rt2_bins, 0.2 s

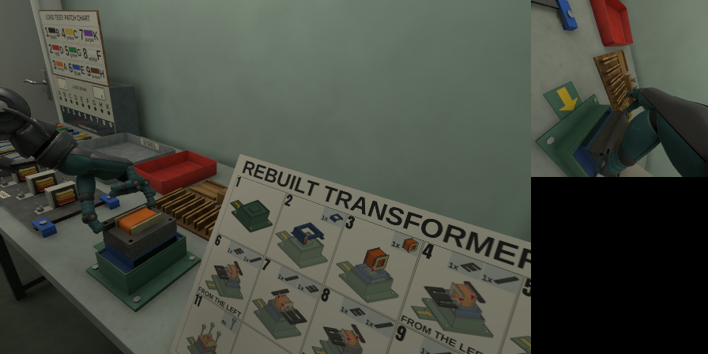R 649 -130 110, 1 -55 -84, 99 11 -7, 93, tips 17 -5 122, 24 128 105, 4 102 123, -9 31 78, -18 32 70. Base. Camera 416 -563 402, 79 45 -42, 53 -84 8

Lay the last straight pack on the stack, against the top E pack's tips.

0 128 125 126 130 128 129 8 128 128 128 128 128 128 128 128 128 128 128 128 128 128 128 128 128 128
